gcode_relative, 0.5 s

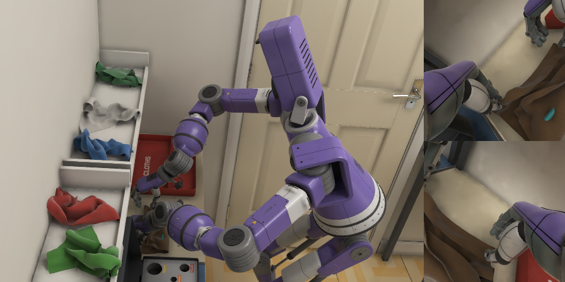R 572 -43 40, 5 0 -100, 100 5 5, 30, tips 15 25 124, 21 70 125, 4 69 125, -13 70 122. L 580 135 50, 3 -2 -100, -92 39 -4, 0, tips 16 -38 125, 21 -52 126, 5 -50 126, -12 -47 122. Base. Camera 472 1266 1305, -7 -80 -59, -100 1 9

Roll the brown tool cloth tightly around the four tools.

T1 G91 G1 X1.9 Y1.1 Z-16.0 A0.1 B-0.1 C-0.1 S30.1
